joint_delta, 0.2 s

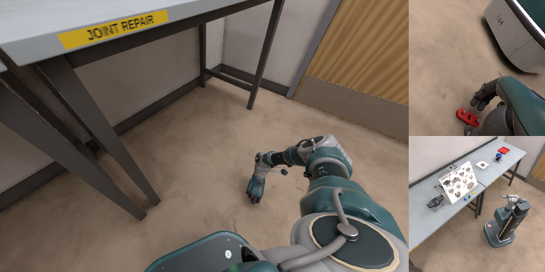R joints 51 52 -117 56 -48 62 21, 298 -384 29, 0 1 -100, -76 65 1, 32, tips 15 23 124, 24 70 126, 6 70 125, -10 40 66, -22 40 59. Torso joints 148. Base. Camera 124 -31 866, 61 -23 -76, -36 -93 0

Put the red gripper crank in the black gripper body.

R483487507476507494487499t500500501i500500500m500500500r500500500l500500500 B500500500
